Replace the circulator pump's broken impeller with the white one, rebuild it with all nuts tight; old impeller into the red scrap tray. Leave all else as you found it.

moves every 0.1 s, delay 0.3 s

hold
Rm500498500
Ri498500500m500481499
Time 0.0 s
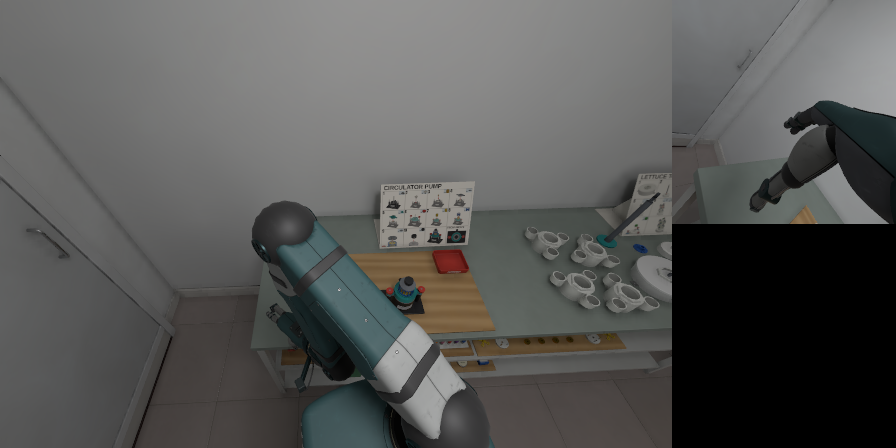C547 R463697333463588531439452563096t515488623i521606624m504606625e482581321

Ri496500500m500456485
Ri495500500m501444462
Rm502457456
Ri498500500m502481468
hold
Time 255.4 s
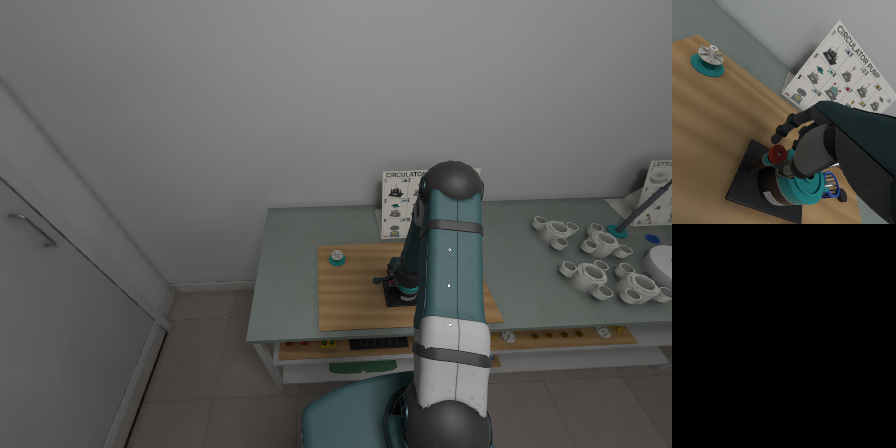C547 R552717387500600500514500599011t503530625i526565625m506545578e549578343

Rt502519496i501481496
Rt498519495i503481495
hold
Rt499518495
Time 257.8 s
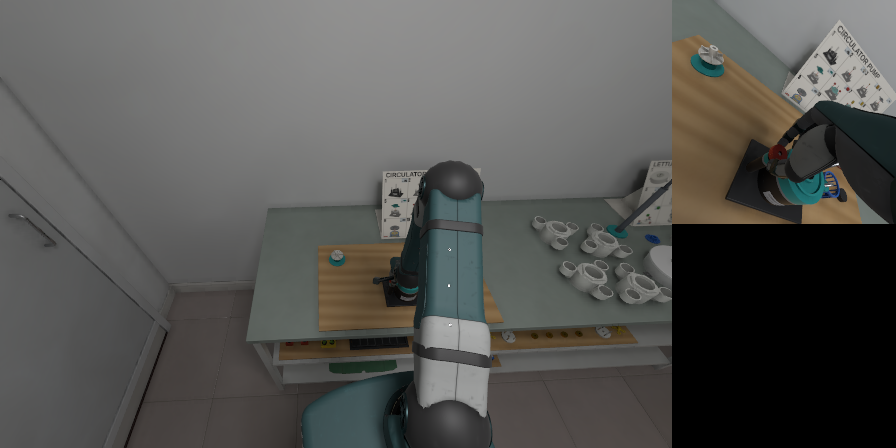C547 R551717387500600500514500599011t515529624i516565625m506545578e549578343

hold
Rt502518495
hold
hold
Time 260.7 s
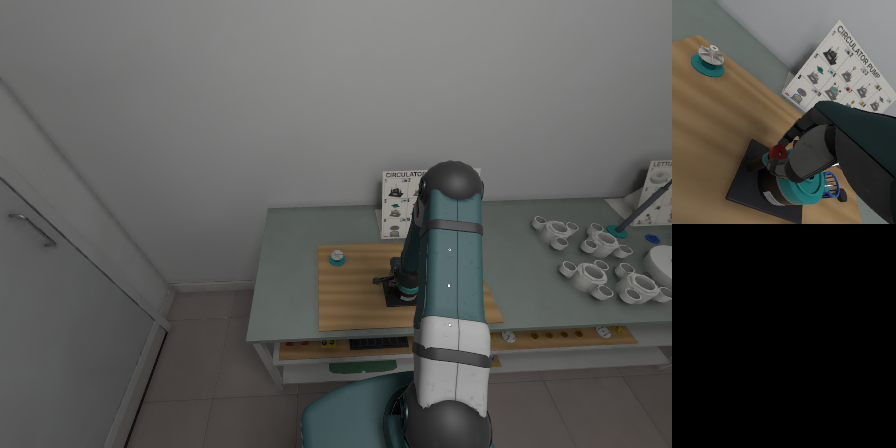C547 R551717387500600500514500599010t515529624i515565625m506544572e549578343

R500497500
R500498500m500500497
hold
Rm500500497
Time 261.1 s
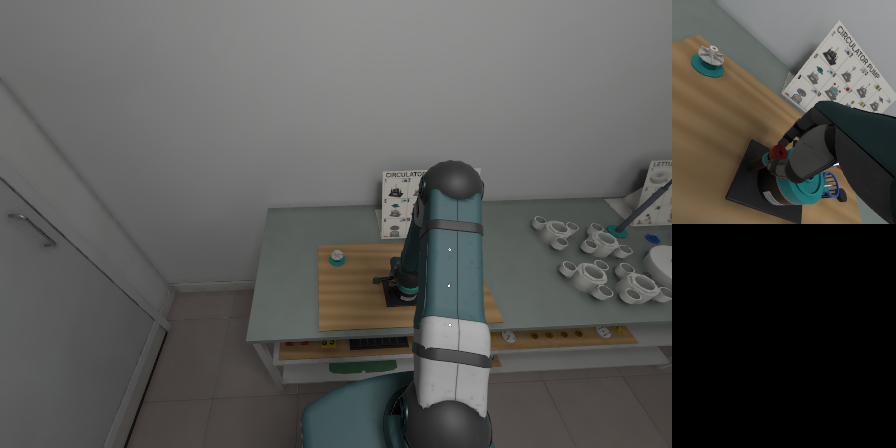C547 R551717387500600500514500599010t515530624i515565625m507544568e549577343

hold
R500497500
R500491500m500501499
R500482500
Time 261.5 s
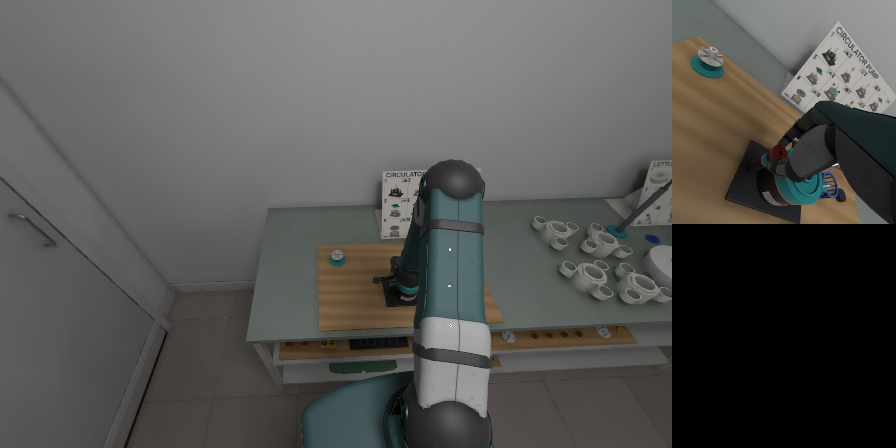C547 R551716387500600500514500599010t515530624i515565625m507544565e549577343

R500472500
R500466500
R500464500
R501467497
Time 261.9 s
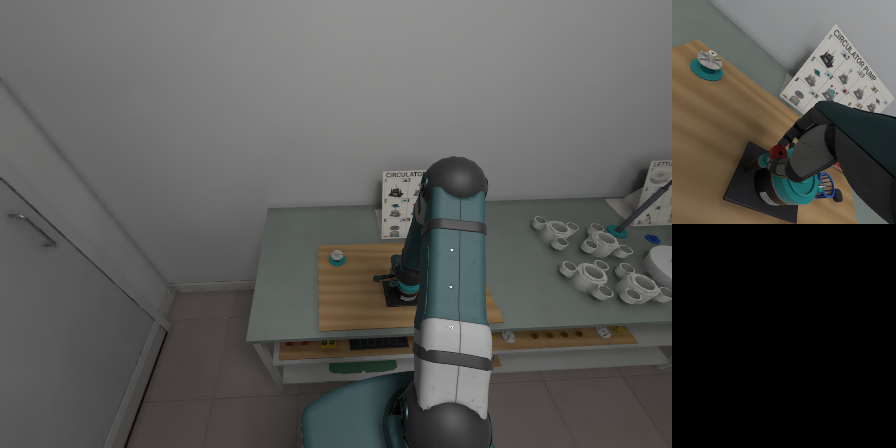C547 R551712387500600500514500599010t515530624i515565625m507544563e548573340

R503474491499501500500
R505483482499502500500
R509492471500504500500
R511501463500505500500
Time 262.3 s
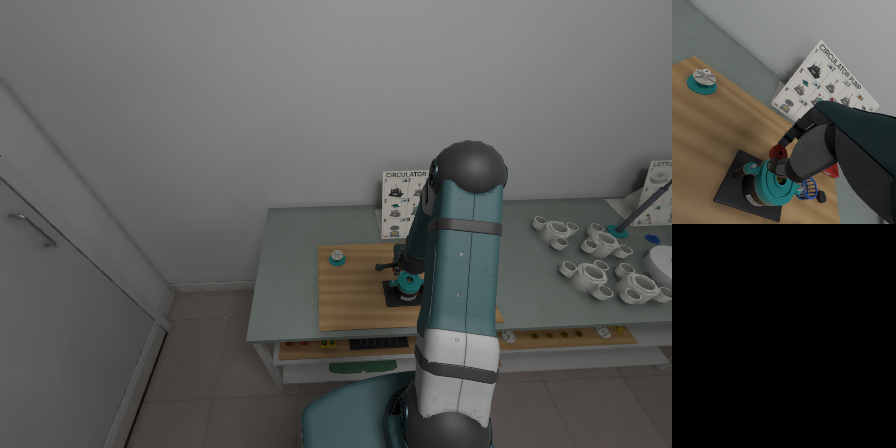C547 R552698386500600500514499599010t515530624i515565625m507545563e547561332

R513508458500506500500
R512518461499505500500
R509532473499504500500
R505542486
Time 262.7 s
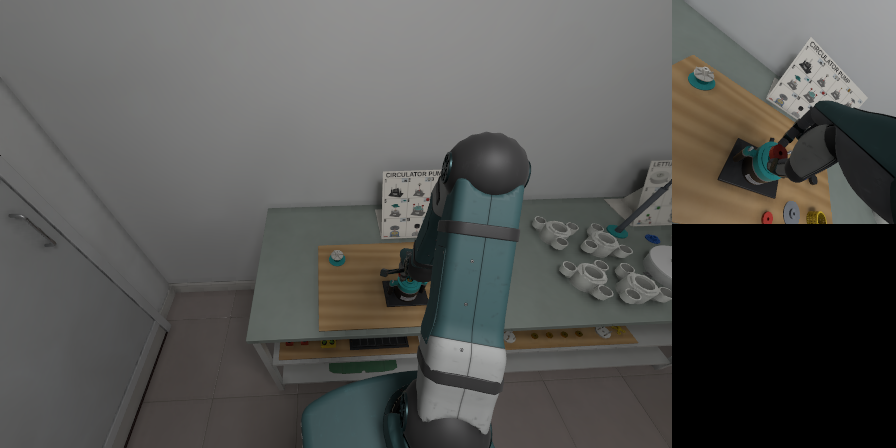C547 R555694375500600500519500598010t515530624i515565625m507545563e549555326

R503545494
R502543498
R501541499
R500536500
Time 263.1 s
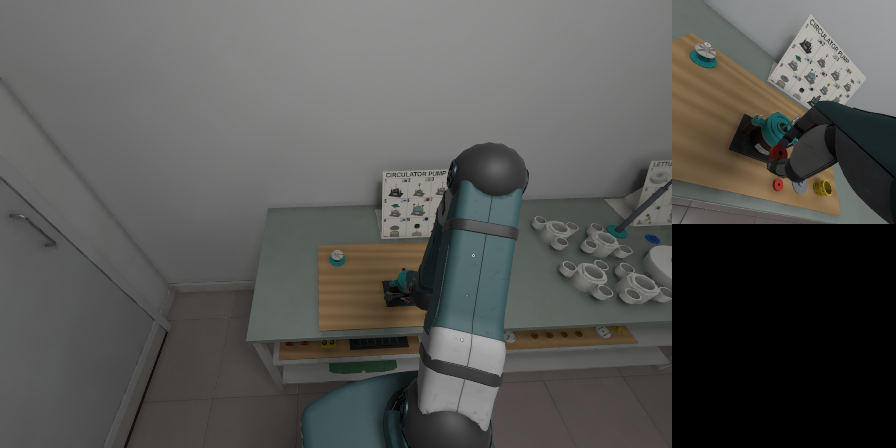C547 R558706363500600500525500597010t515530624i515565625m507545563e554565333

R500528500
R500518500
hold
R500501500
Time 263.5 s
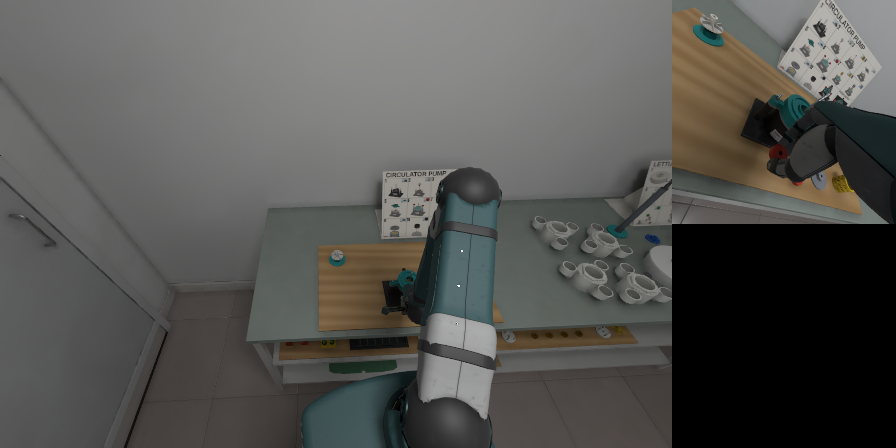C547 R559723363500600499525501597010t515530624i515565625m507545563e557583344

hold
R500500500
R500503500
R498510500
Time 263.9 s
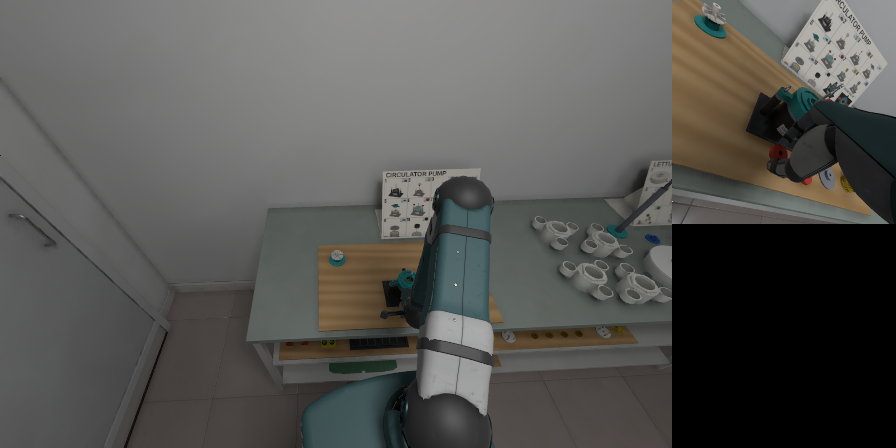C547 R559728363500600500525500597010t515530624i515565625m507545563e558588346

R496517500500499500500
R494522499500498500500
R495521500
R497516500
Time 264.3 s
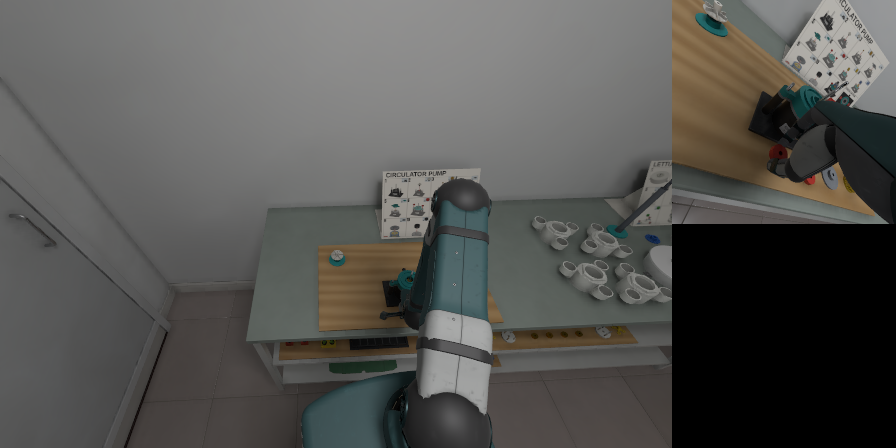C547 R558731363500600500525500597010t515530624i515565625m507545563e558590347

R498510499
hold
R500501500
hold
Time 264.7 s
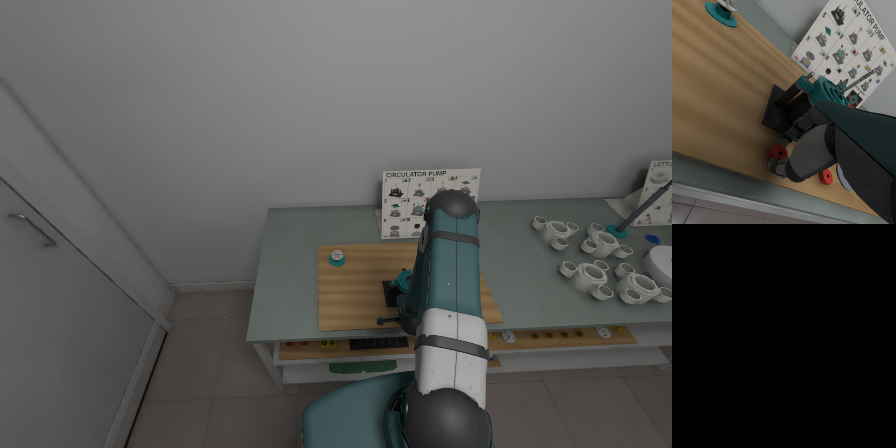C547 R556739363500600500523500597010t515530624i515565625m507545563e557598349

hold
Rt500506499i501494499
Rt500501500i500499500
Rt500498500i500502500
Rt500496500i500504500
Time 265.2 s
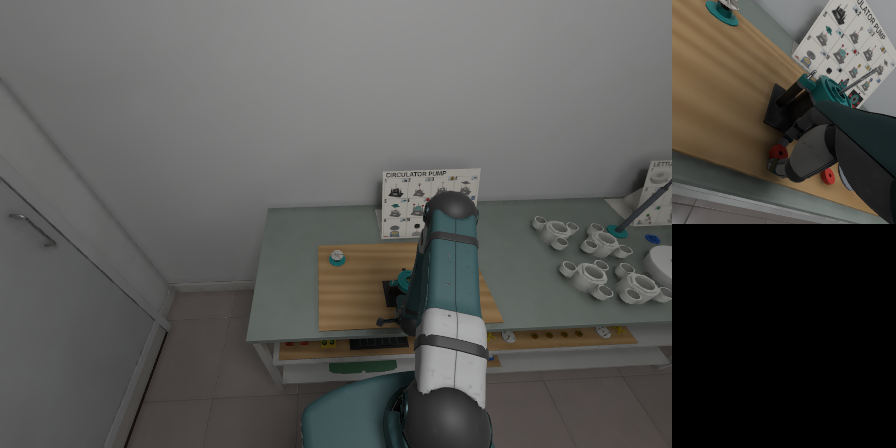C547 R556739363500600500523500597010t515530624i515565625m507545563e557600350

Rt500491500i500508500m500500502
Rt500491500i500508500m500499506
Ri500508500m500498507
Rt500497500i500505500m500499507
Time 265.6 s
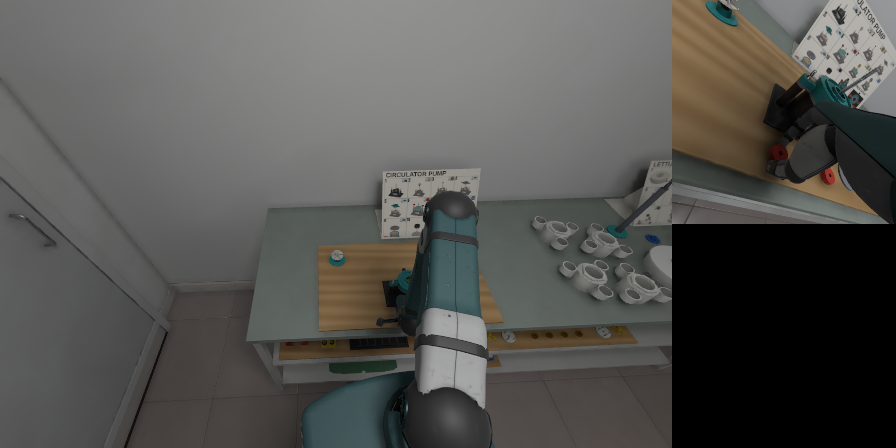C547 R556739363500600500523500597015t515527625i515568625m507545563e557600350

Ri500501500m500500505
hold
R500496500m500501502
R500486500i500499500
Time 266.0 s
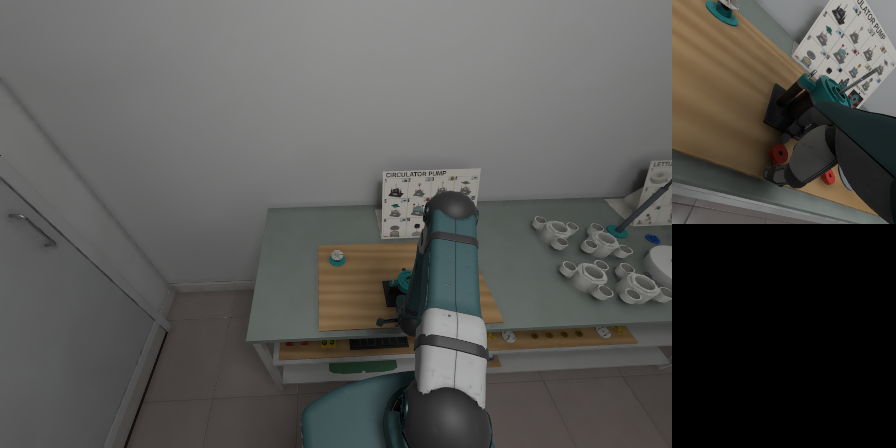C547 R556739363500600500523500597026t515519625i515576625m507543571e557600350

R500475500i500499500
R500463500i500499500
R500456500
R500454500
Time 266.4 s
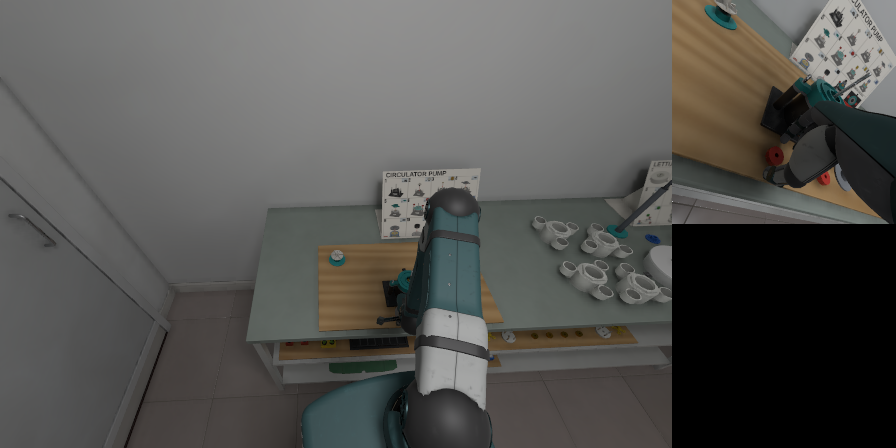C547 R556735363500600500523500597026t515519625i515575625m507544574e557597349

R500459500
R500468500
R500479500
hold
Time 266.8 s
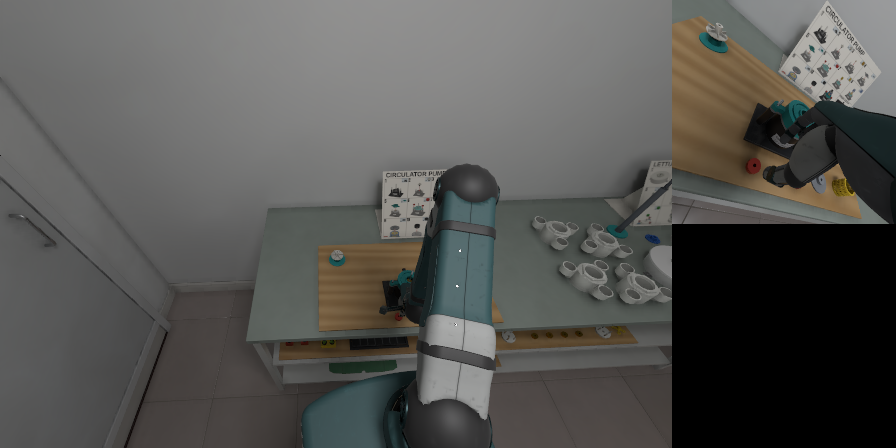C547 R556717363500600500523500597026t515519625i515575625m507544574e555579342

R499498500
hold
hold
Rm500500501
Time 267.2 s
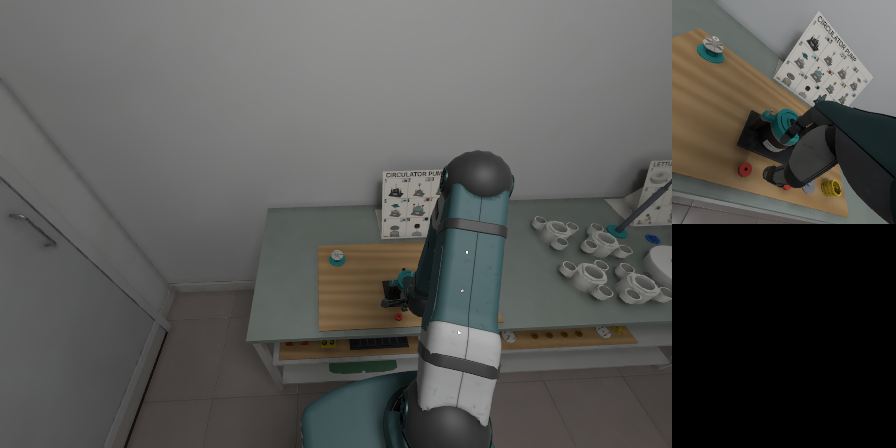C547 R556710362500600500523500597026t515519625i515575625m507544574e554569337

Rt500495501i501507502m499500509
Rt500484501i504518501m498510530
Rt500475500i505525500m499538547
Rt501475497i506523497m500559540
Rt501483497i506514497m502552521
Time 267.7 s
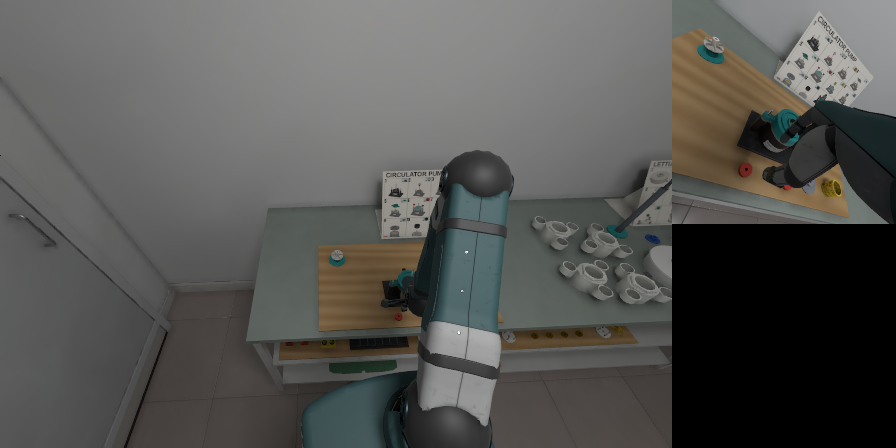C547 R556710362500600500523500597030t515516625i515579627m506543579e554569336

Rm502530504
Rm501511500
hold
R501497500t500501500i500504499m500501500
